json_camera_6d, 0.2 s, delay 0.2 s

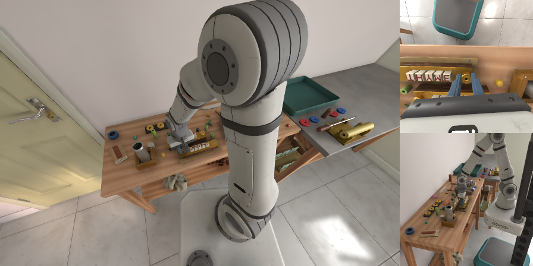R -84 87 684, 0 61 79, -90 35 -26, 22. Base. Camera 647, 0 -61 -79
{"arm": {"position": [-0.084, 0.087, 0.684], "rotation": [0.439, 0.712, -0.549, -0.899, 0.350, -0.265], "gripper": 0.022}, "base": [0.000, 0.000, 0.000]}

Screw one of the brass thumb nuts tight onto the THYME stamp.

{"arm": {"position": [-0.084, 0.092, 0.690], "rotation": [0.438, 0.713, -0.548, -0.899, 0.349, -0.264], "gripper": 0.014}, "base": [0.000, 0.000, 0.000]}
